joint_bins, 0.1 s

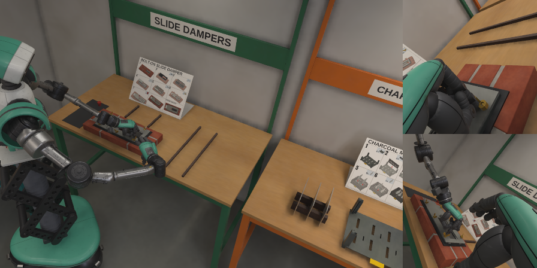R joints 48 54 -42 58 -39 95 85, 475 -300 239, -1 65 -76, 0 76 65, 96, tips 15 -8 124, 21 102 125, 4 103 125, -13 103 121, -27 98 105. L joints 42 26 -71 92 -4 -53 73, 540 0 71, 31 -13 -94, -94 12 -32, 0, tips 21 -43 81, 18 -42 122, 6 -44 74, -10 -40 66, -22 -39 60. Torso joints 348. Base. Camera 119 -1430 1397, 39 64 -66, 88 -46 8

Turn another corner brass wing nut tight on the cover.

128 128 128 128 128 128 128 255 128 128 128 128 128 128 128 128 128 128 128 128 128 128 128 126 126 127 130 125 124 129 0 128 128 128 128 127 128 128 128 128 128 128 128 128 128 128 128 128 128 128
